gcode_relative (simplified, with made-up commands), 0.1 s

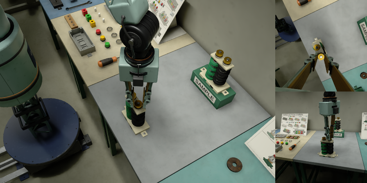R 425 -550 183, 0 1 -100, 85 -53 0, 31. Camera 159 -1014 970, 29 52 -81, 87 -49 0

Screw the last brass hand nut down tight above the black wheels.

G91 G1 X-0.4 Y0.2 Z-0.1 A0.0 B-0.1 C8.9 S43.6
